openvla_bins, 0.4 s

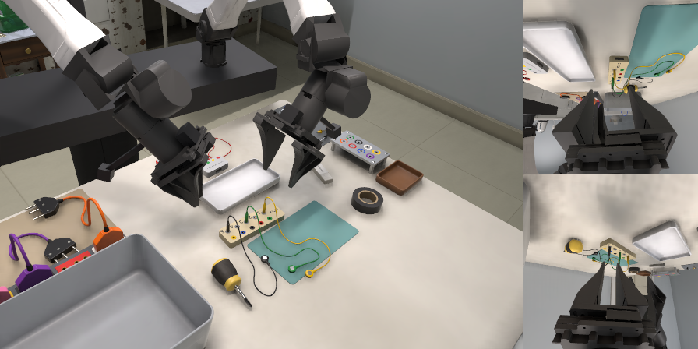R -116 39 743, 62 66 43, 15 -63 76, 20. L 35 -2 813, -53 84 9, 72 51 -47, 62. Camera 589, 7 -78 -63

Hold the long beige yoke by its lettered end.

140 144 131 123 126 118 69 130 154 129 109 147 147 211
